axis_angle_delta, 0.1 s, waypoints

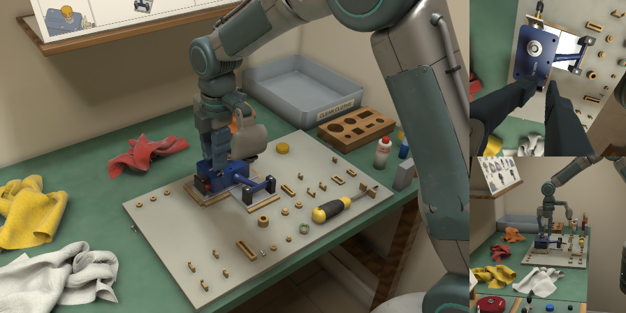R 586 -28 118, 0 0 -100, -99 12 0, 19. Base. Camera 13 436 695, 59 -53 -60, -66 -75 0

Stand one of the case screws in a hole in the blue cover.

position: 0.0 -0.2 -0.2; rotation: -0.96 0.22 -0.17 0.4; gripper: 1.6
base: -0.1 0.0 0.0
